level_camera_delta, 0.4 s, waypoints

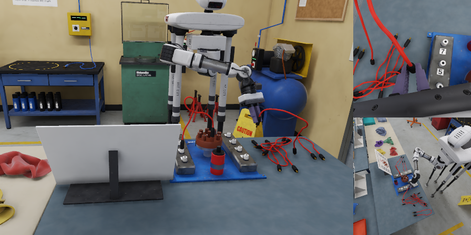R 379 422 1197, 27 84 -48, -87 -1 -50, 15. Base. Camera 605, 1 33 94, 100 -4 0

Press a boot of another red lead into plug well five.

R429541455485540494485 B500500500
